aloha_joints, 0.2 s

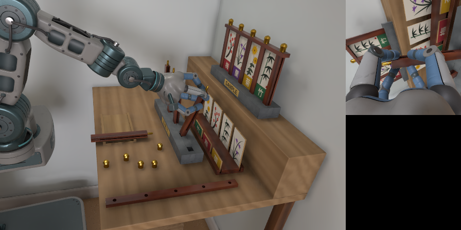R joints 82 -76 8 118 -6 -13 -124, 646 -191 211, 92 0 -40, -20 86 -46, 32, tips 0 -25 156, 26 0 156, 0 26 156, -27 0 157. Torso joints 491. Base. Camera 250 -878 595, 35 79 -50, 93 -36 9
[1.436, -1.329, 0.147, 2.062, -0.105, -0.227, -2.165, 0.20, 0.000, -0.025, 0.156, 0.026, 0.000, 0.156, 0.000, 0.026, 0.156, -0.027, 0.000, 0.157, 0.491, 0.000, 0.000, 0.000]

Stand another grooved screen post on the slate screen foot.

[1.433, -1.396, 0.125, 2.147, -0.016, -0.353, -2.181, 0.10, -0.001, -0.008, 0.148, 0.000, 0.000, 0.143, -0.004, -0.001, 0.141, 0.002, 0.000, 0.141, 0.491, 0.000, 0.000, 0.000]
